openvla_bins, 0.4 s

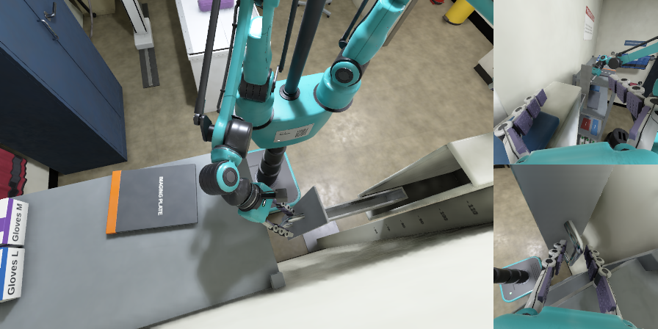R 112 157 619, 66 50 56, -34 86 -38, 38. L 548 -109 471, -82 54 -18, -55 -83 6, 116. Camera 626, 3 -39 -92

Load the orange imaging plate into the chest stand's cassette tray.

112 116 116 128 129 129 83 128 128 128 128 128 128 255
